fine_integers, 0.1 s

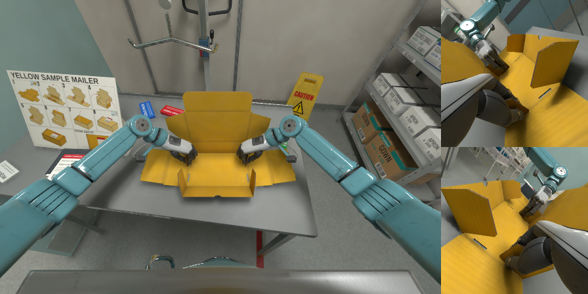R 487 -102 888, 4 10 -99, 7 99 10, 0, tips 15 41 124, 21 52 126, 4 53 124. L 486 128 887, 4 -10 -99, -5 99 -10, 0, tips 14 -41 124, 21 -52 126, 4 -55 125. Base. Head 0 52. Camera 113 0 1452, 62 0 -79, 0 -100 0
48673,-10157,88762,1089,30956,1500,0,1517,4092,12352,2066,5245,12614,410,5282,12415,48568,12813,88707,-787,30974,-1515,0,1419,-4058,12418,2067,-5221,12579,354,-5492,12529,0,0,0,-9,9087

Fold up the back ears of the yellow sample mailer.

48656,-10231,88446,1097,31051,1381,0,2117,6693,11152,1901,2802,11404,412,4683,12215,48655,12880,88525,-818,31067,-1375,38,1420,-3903,12419,2080,-5264,12560,398,-5600,12531,13,-4,-1,-3,9082
